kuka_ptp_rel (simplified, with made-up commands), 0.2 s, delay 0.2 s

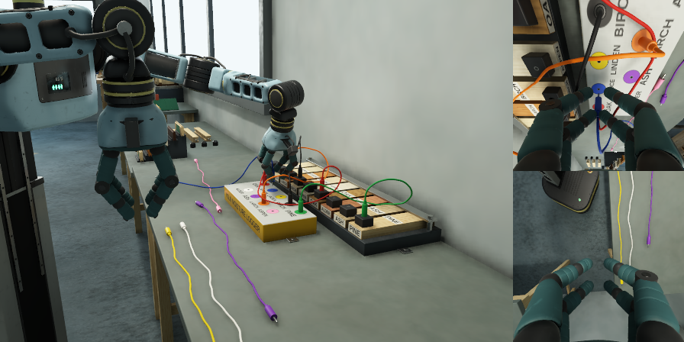R joints 83 76 -79 103 95 -95 3, 442 -365 228, -4 8 -100, 91 42 0, 14, tips 19 -15 131, 19 15 131, -19 15 131, -19 -15 131. L joints 72 28 -80 65 68 -101 66, 540 242 104, -16 28 -95, -86 -50 0, 14, tips 19 15 131, 19 -15 131, -19 -10 131, -19 8 130. Torso joints 739. Base. Camera 692 -868 419, -17 95 -27, 98 18 -2

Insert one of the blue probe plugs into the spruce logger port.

R: GRIP(14.1)
L: PTP_REL {A1 -0.23, A2 -0.22, A3 -0.04, A4 -0.34, A5 -0.16, A6 0.28, A7 -0.05}
L: GRIP(13.5)
